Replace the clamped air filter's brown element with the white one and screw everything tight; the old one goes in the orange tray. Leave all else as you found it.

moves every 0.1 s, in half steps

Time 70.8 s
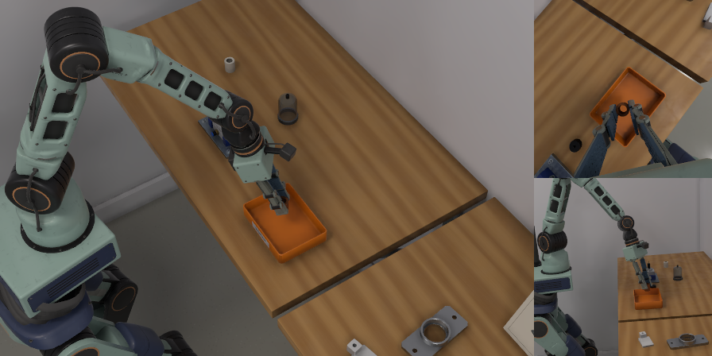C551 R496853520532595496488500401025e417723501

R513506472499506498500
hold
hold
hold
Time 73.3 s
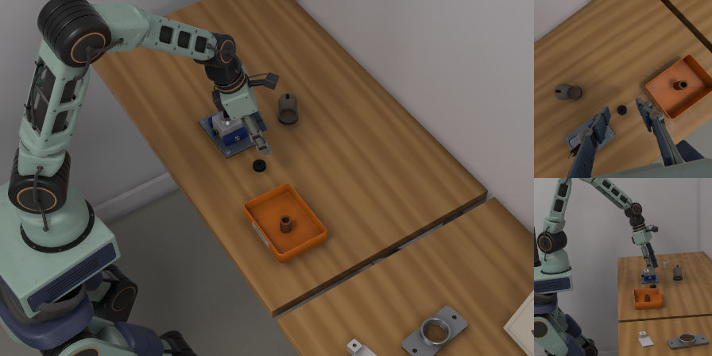C551 R486844563530595505518500402058e416723510

R472480606503476501500e520510518
R473482603502476499500
R471486607502476499500
R472492608502476499500
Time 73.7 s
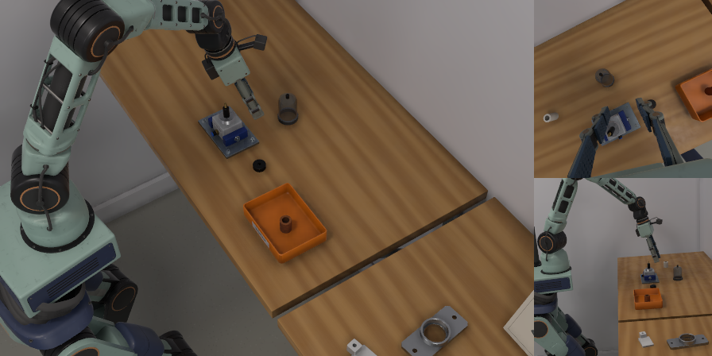C551 R479840586529595511536500407058e421725516

R472502606502476499500
R474512604503476498500
R473524603503476498500
R473532600503478498500
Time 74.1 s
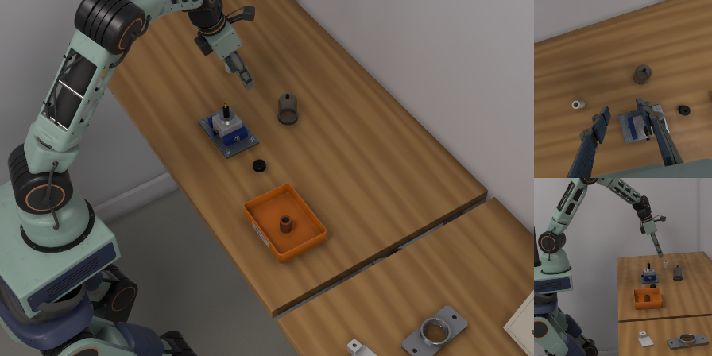C551 R473842609527595517552500415058e428732526

R473538600503478498500
R475538599503480498500
R475540599503480498500
R474540594502482496500
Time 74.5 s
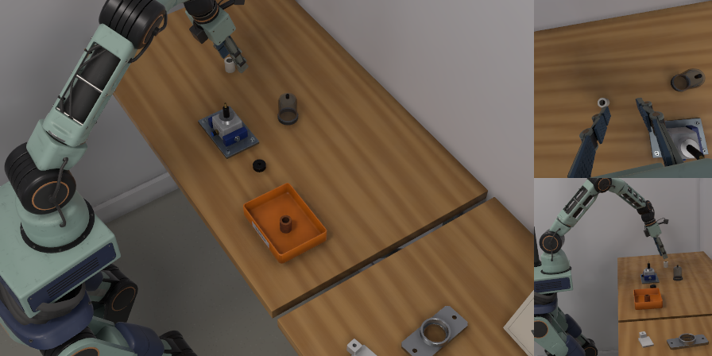C551 R468849629525594521564500423058e434742541

R481532576502486496500
R486522555503490498500
R494510531
hold
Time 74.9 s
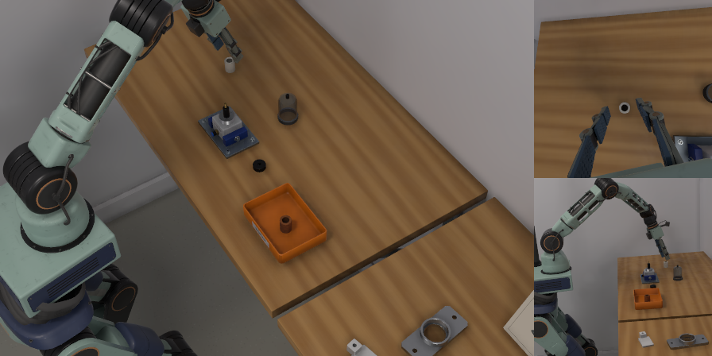C551 R464856644525594524571500429058e435750550

hold
R501500497502500499500
hold
R500500500
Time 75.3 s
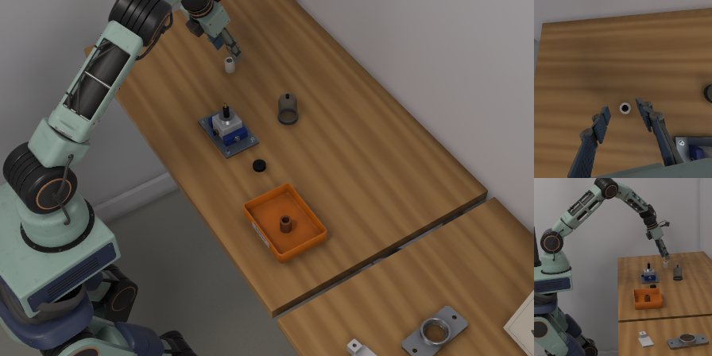C551 R464856644525594525571500429058e434749550

R501504502500500500486
R502524499
R501544497
R501548497
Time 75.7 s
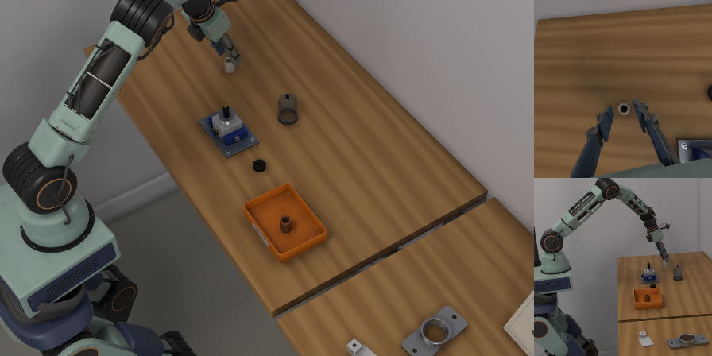C551 R464859644525594525571500429044e435751552

R499538498
R501520497
R499506498
hold
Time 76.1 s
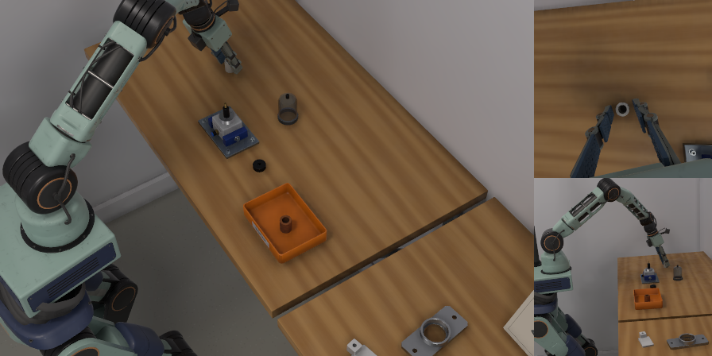C551 R464866644525594525571500429044e436753553

R500500500500500500460
R500500500500500500460
R500500500500500500460
R500500500500500500468
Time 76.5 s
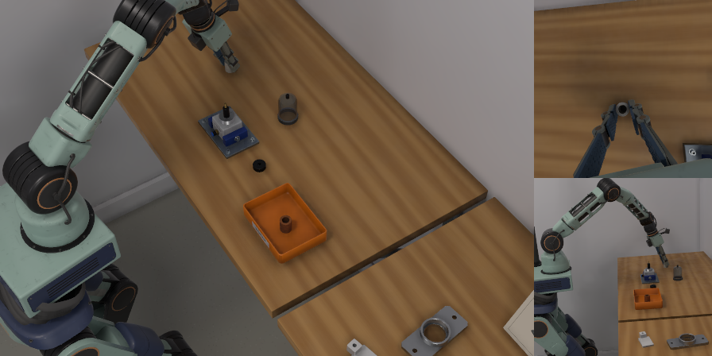C551 R464866644525594525571500429025e435753553

hold
hold
hold
hold
R500490500
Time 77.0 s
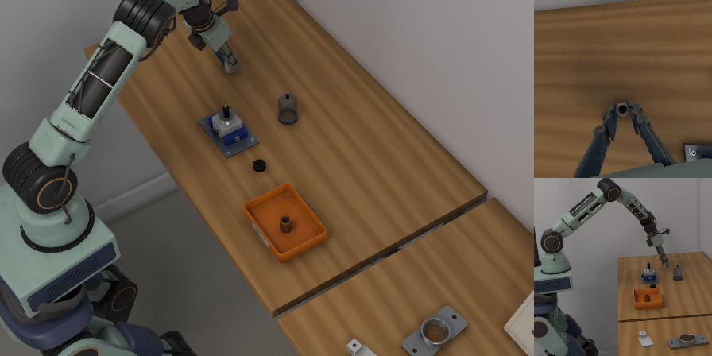C551 R464866644525594525571500429025e436753553

R501478497
R501456480500504500500
R500438457500508500500
R499436433500510500500
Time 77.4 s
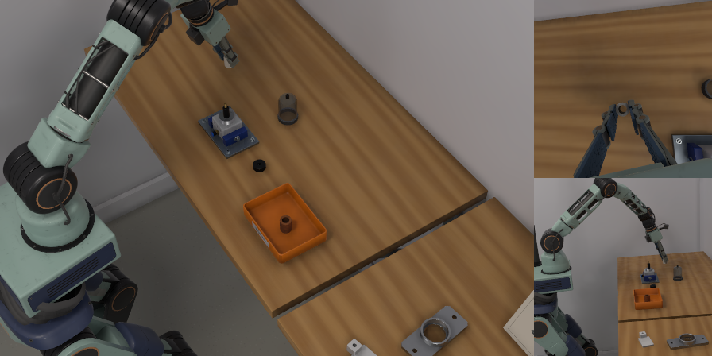C551 R464859641526593525569500428025e433746548

R501446415498510501500
R501450408498512501500
R501450405498514501500
R500450403498514501500
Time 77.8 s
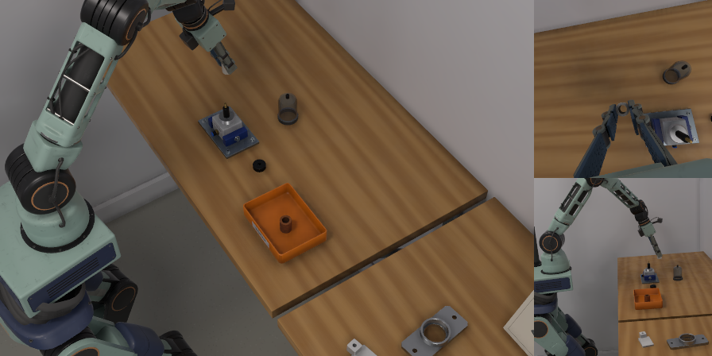C551 R464847622528593523563500422025e426732532

R499454402497512502500
R499468399497512502500
R500484403498510501500
R500496418498508501500
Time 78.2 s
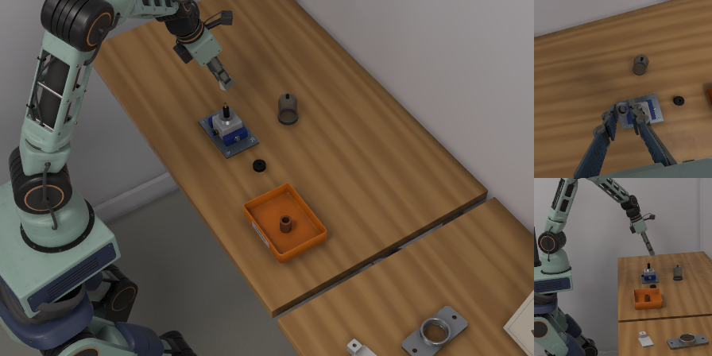C551 R464838601530593520555500417025e414723518

R500504440498506501500
R500506468
hold
hold
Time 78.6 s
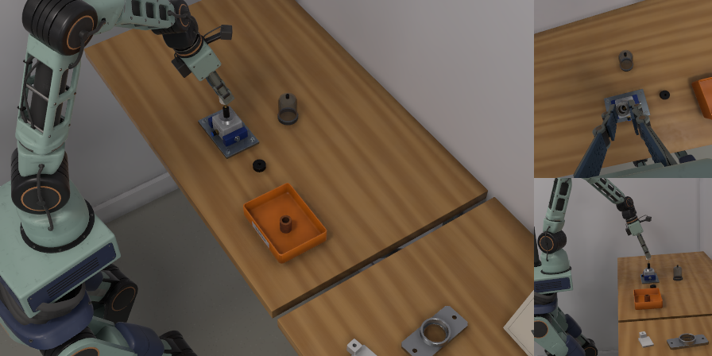C551 R464839590530593519553500415025e410721514

hold
R500512500
R500524500
R500530500
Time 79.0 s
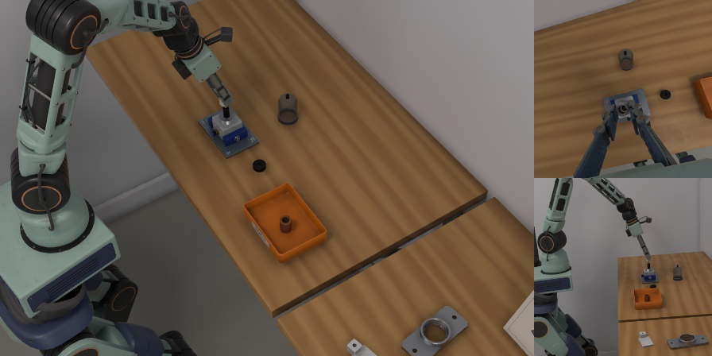C551 R464841590530594518553500415025e411721515

R500530500
R500530500
R500530500
R498530501
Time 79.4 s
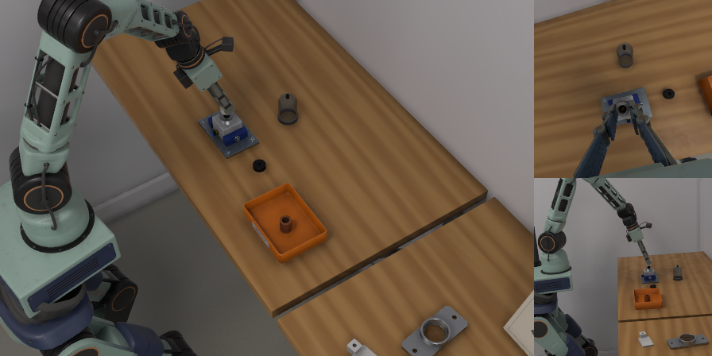C551 R464847590530594518553500415025e415723518

R500526500
R500516500
hold
hold
